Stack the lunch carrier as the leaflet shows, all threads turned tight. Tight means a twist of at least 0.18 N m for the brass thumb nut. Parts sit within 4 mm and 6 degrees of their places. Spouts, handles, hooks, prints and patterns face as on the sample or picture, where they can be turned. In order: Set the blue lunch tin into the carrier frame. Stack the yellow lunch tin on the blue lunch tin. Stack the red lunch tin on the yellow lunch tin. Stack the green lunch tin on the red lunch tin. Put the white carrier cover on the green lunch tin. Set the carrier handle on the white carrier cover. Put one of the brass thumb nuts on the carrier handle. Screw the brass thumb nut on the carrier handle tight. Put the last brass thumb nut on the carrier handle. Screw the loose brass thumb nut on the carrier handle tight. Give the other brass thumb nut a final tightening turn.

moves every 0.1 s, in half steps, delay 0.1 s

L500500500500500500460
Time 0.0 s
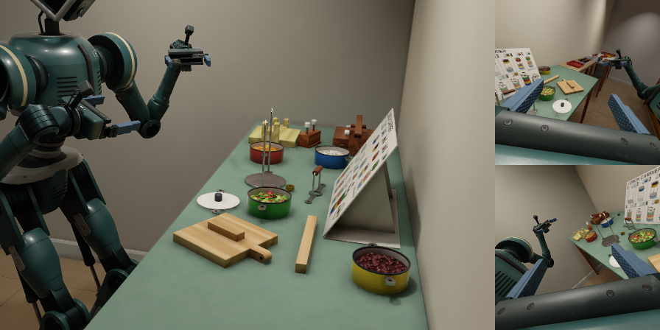C519 R429576553554507584578534447110e344620524 L457564674523507403403504477110e412628728

L506500497502498501460
L514500491504496502460
L529502479506494505460
L548504468509488509460
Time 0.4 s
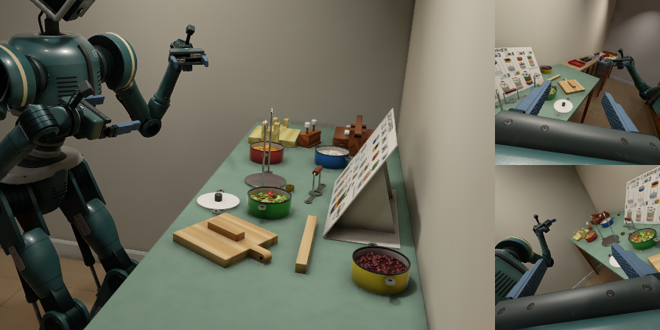C519 R429576553554507584578534447110e344620524 L460565672526510404403502475077e413627730

L564506459514482512460
L571508454519476515460
L575510451522474518463
L577508452522472518500
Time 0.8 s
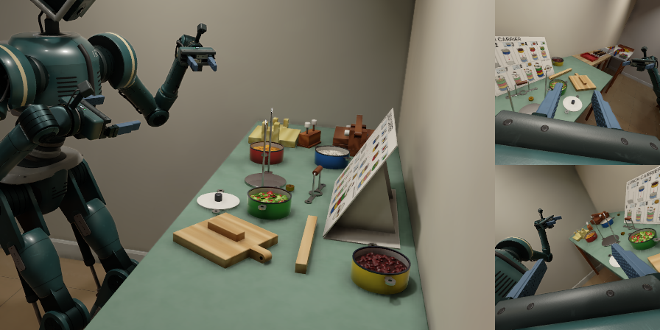C519 R429576553554507584578534447110e344620524 L472566664536522409407497463045e418619736

L577508452520472517500
L575508451521474515500
L563508461518478514500
L543506477512484511500
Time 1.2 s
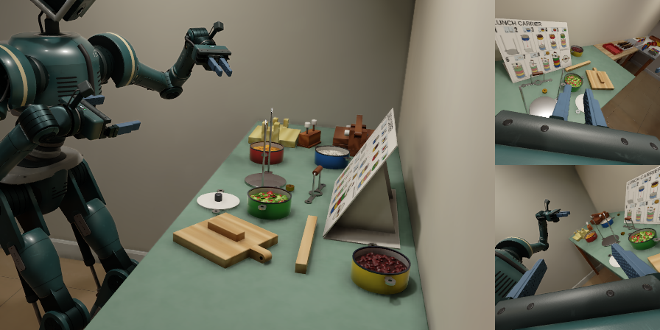C519 R429576553554507584578534447110e344620524 L487568654547541422416494446022e430596747

L526504484508490506500e504390522
L520502483506494505500e484346526
L522504489506490505500e467312517
L523504494506488505500e476342494
